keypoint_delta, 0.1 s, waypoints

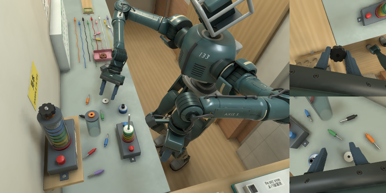R -123 772 684, -25 79 -56, -91 0 42, 57. L 121 599 297, -14 98 -14, 27 17 95, 35. Base. Camera 856, 7 74 66, 100 -9 0

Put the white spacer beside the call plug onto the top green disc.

R492535520476502503492501514 L500501500491494467510506534 B500500500
